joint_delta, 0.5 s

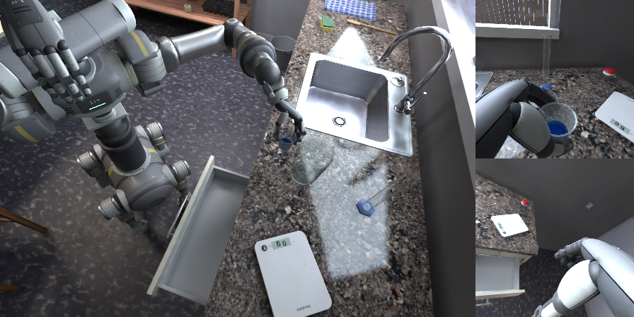R joints 160 20 -71 93 -74 112 -102, 432 -2 783, 0 0 -100, 100 0 0, 81, tips 13 -10 103, 18 89 104, 3 90 105, -11 90 102, -24 88 86. L joints 118 93 -88 115 70 -50 88, 609 415 492, 48 -50 -72, -72 -69 0, 40, tips 12 -13 104, 18 -65 105, 4 -66 105, -11 -62 102, -23 -61 91. Torso joints 197. Camera 852 15 1070, -40 35 -85, 58 81 6

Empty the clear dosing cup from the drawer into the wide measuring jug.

L502414545327447349396485t500488498i500507499m500503499r500502500l500500500
